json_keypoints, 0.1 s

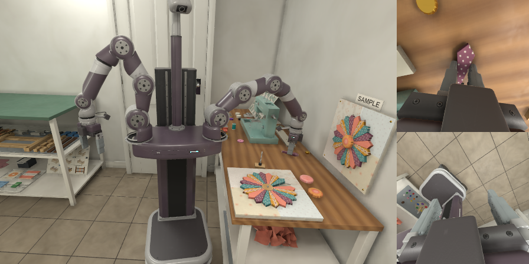R 92 -392 128, 1 0 -100, -56 -83 0, 94. L 9 665 20, 0 -1 -100, 80 -60 0, 25. Base. Camera 1006 -48 576, -91 14 -38, 14 99 3
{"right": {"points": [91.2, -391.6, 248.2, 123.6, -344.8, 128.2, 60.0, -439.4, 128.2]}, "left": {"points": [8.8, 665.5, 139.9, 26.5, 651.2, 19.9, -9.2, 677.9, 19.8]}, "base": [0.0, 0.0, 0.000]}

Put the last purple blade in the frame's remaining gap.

{"right": {"points": [91.2, -391.8, 248.1, 123.6, -344.9, 128.2, 60.0, -439.5, 128.1]}, "left": {"points": [8.8, 665.7, 146.7, 23.7, 653.5, 26.8, -6.4, 675.9, 26.6]}, "base": [-0.2, 0.0, 0.000]}
